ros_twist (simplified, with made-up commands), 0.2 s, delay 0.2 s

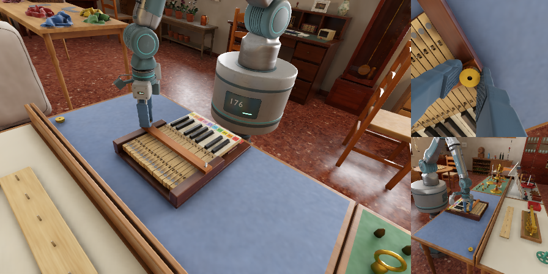R 434 -260 802, 0 0 -100, -90 -44 0, 27. Base. Camera 920 119 1196, -76 -25 -60, -39 92 10

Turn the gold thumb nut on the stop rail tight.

twist: {linear: {x: -0.004, y: 0.010, z: 0.000}, angular: {x: 0.03, y: -0.02, z: -0.87}}
gripper: {position: 0.000}
cmd_vel: {linear: {x: 0.000, y: 0.000}, angular: {z: 0.00}}
